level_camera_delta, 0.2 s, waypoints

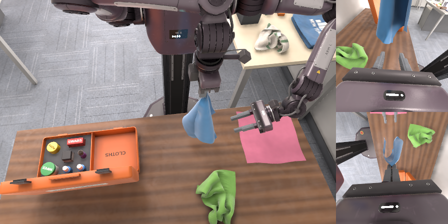R 92 552 390, 1 100 0, 12 0 -99, 2. L 248 785 403, -90 42 -11, -12 0 99, 40. Base. Camera 939, -1 86 51, 100 2 0

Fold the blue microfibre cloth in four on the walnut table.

R500500500500500500499 B500500500
